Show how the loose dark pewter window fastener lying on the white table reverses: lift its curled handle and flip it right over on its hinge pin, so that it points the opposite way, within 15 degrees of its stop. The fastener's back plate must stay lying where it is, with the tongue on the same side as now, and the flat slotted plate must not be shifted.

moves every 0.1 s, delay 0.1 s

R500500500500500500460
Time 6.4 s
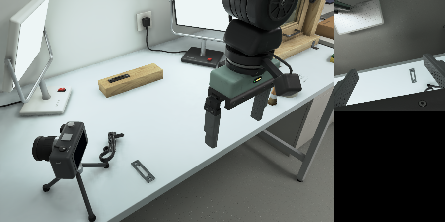C537 R529584344500600500420500439110e594482379

R495503503499501502460
R487509509497502506460
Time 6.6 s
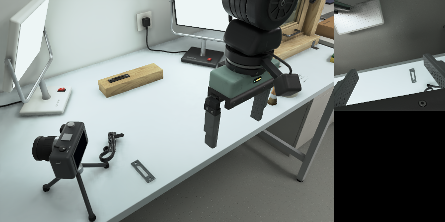C537 R528584345500600500420500439110e594482379

R478517516495503510500
R471522520494504514460
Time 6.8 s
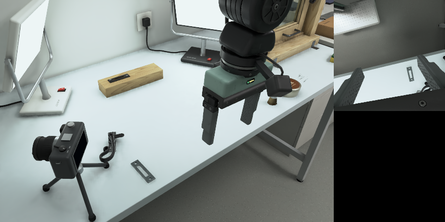C537 R525586347494600497420494441075e593482380

R467524523493505516460
R466525524493505516474
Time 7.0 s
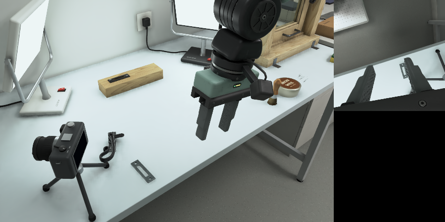C537 R518591352484598493419482444037e592483382

R466526524493505516500
R466526524492505516500
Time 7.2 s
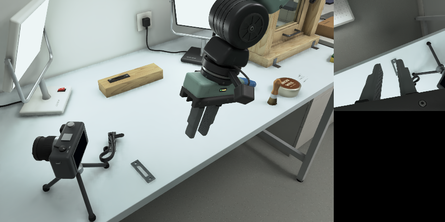C537 R511597357472595488420470448024e589485385

R467525523492505516500
R466526524493505516500
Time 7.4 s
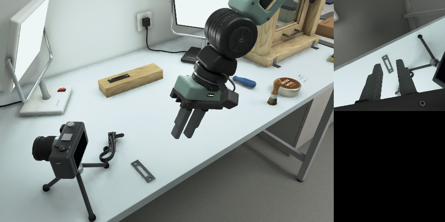C537 R504603362462591484422459453024e584487388

R467526523493505516500
R468526523493505516500
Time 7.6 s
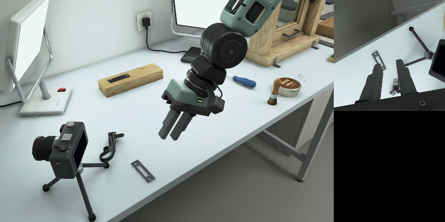C537 R496608367451585481426448459024e579492393

R469526522492505516500
R469527522492505516500
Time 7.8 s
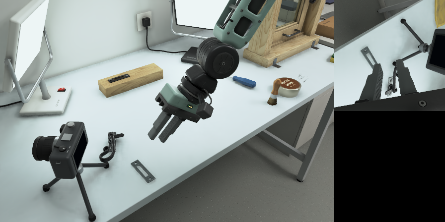C537 R489614372441578479431437464024e573497399

R469527523492505516500e473542531
R469526522493505516500e475545529
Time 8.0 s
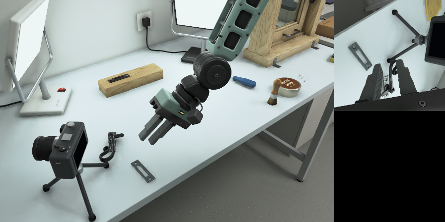C537 R483620377432569477437428471024e567505407

R471525522493505515500e478547529
R474524520493504514500
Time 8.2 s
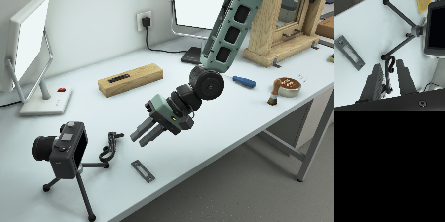C537 R476625381423560476445420477024e562514412

R479519515495503512500
R484514512496503509500
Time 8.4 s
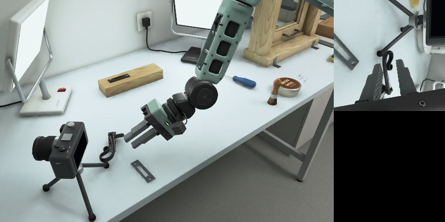C537 R471631386418551475452414482024e558524419

R491508507498502506500
R497503502
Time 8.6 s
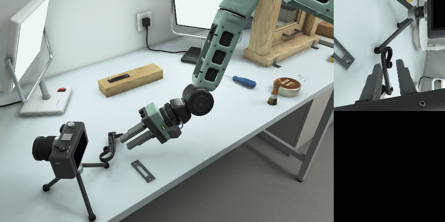C537 R468633388414546476457411486024e556531422

R500500499
hold
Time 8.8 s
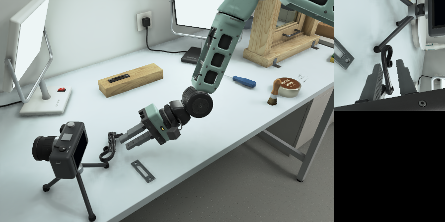C537 R467634388414544476458410486024e555534423

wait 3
R501498498
hold
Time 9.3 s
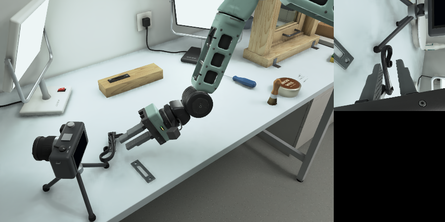C537 R467634388414545476458411486024e555533423

hold
hold
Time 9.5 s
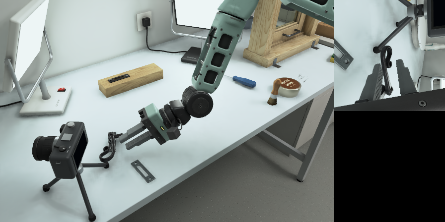C537 R467633388414545476458410486024e555533422

R496505498498501502500
R491512497497502505500
R488515497497502506500
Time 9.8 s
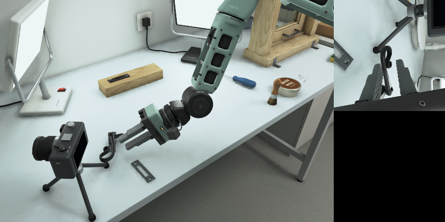C537 R467634388413543476459410487024e555535423

R488513496497502506500
R486510496
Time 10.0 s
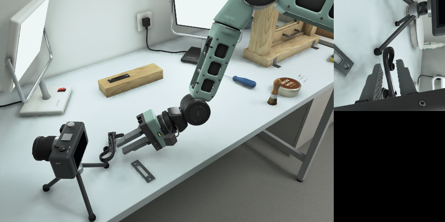C537 R464638387411539476462408489024e553541423

R485508495
R486504496
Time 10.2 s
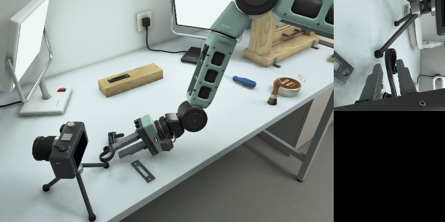C537 R461640386410536477465407492024e551546423

R490501497499500500500
R493496498497501500500
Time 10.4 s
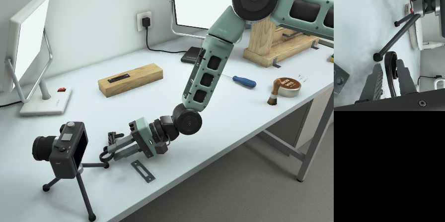C537 R458641386410536477465407491024e550548422

R496492500493503498500
R498488501489505497500e504493506
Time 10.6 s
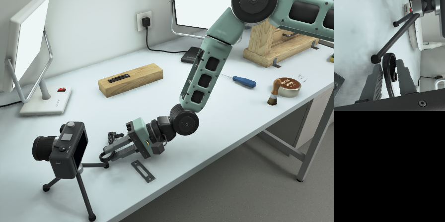C537 R456641385410536476465407494024e550549422

R499485503485507496500e506492510
R500484504483507496500e507494514
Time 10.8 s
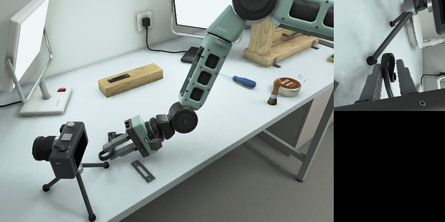C537 R455639386410536477463407502024e551548423

R500485505482507496500
R500486506483507495500
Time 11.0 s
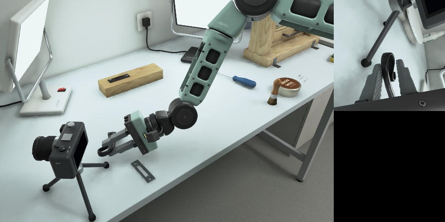C537 R455636387410536477460410516024e552546426

R499486507482507495500
R499486508483507496500
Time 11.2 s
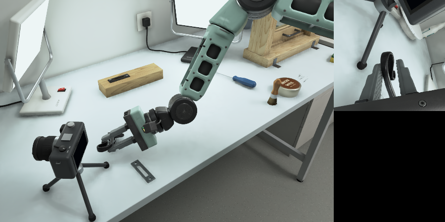C537 R455633388410537477458414530024e554546429

R499488509483507496500
R499488509483507495500
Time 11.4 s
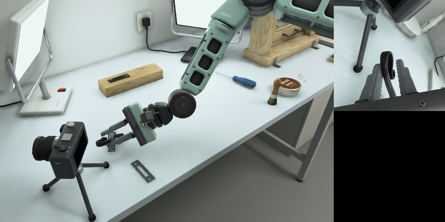C537 R454630390410537477457421543024e556545433

R498489510482508495500
R498489511482508496500
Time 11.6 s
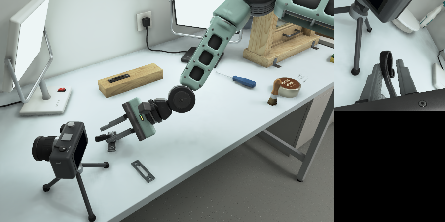C537 R454628392410537477457428555024e558546437

R498491511483507496500
R498491512483507496500
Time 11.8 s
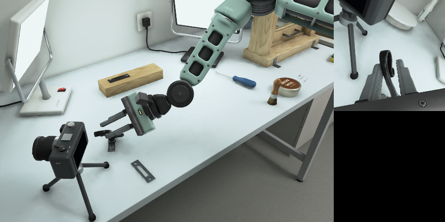C537 R454626394410537478458438566024e560547440

R498493512483507495500
R498494512483507495500
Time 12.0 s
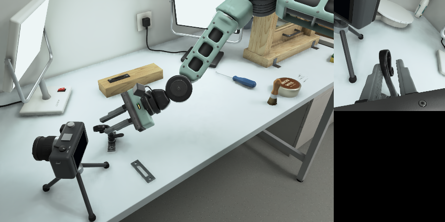C537 R453624397410537478460448576024e562548444

R498494512482507496500
R498496512482508496500
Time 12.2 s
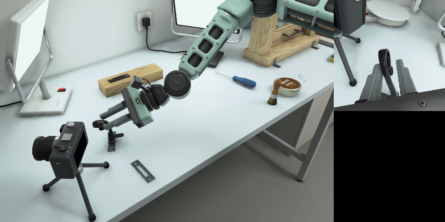C537 R452623400410538478462460583024e564550447

R498497512483508495500
R497497510483507495500
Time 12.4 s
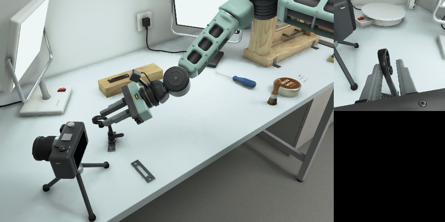C537 R452622402410538478466473590024e566552450

R497498510482507496500e505511508
R497499510483507496500e505510507
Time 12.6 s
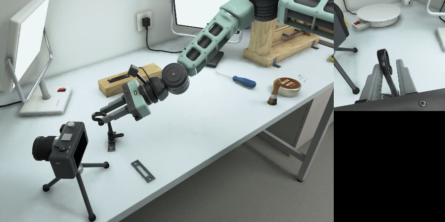C537 R451622405411539478470486594024e567554452

R496500509483507495500
R496501509483507495500
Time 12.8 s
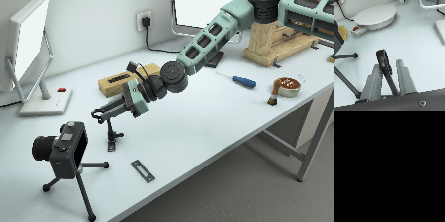C537 R450622407411539477475499597024e569556454

R496501510483508496500
R496502510483508496500
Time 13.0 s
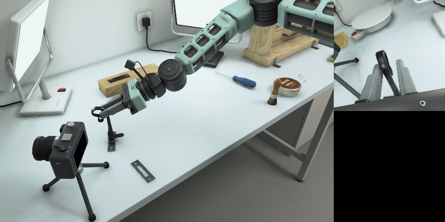C537 R449622409411539477480513597024e569559455

R496502510483507496500
R496504511483507495500
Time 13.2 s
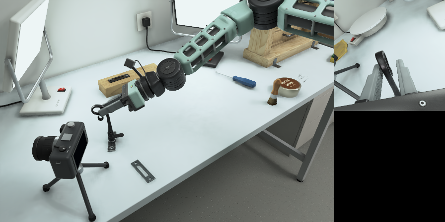C537 R448623412411539477487526596024e570562456

R496505512483507495500
R496506511483507496500
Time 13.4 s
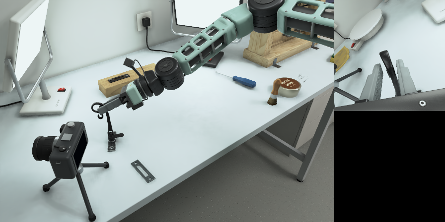C537 R447624414411540477493538592024e571564457

R497506511483507496500
R497508511482508495500
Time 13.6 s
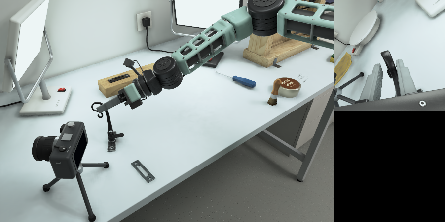C537 R446625417411540476499550587024e572568458

R497508509483508495500
R498510509483507495500
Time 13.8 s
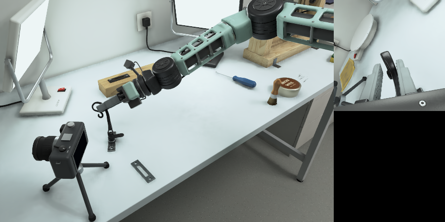C537 R445627419411540476506561579024e572570458

R498510508483507496500
R498511508482508496500
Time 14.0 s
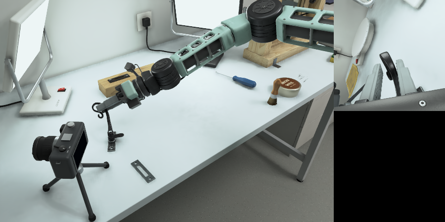C537 R445629421412540476512570570024e572573458

R498511507483507496500
R499512506483507495500
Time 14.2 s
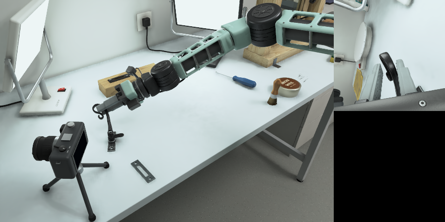C537 R444632423412540476519578560024e573577458

R499513505483507495500
R499513504482508495500
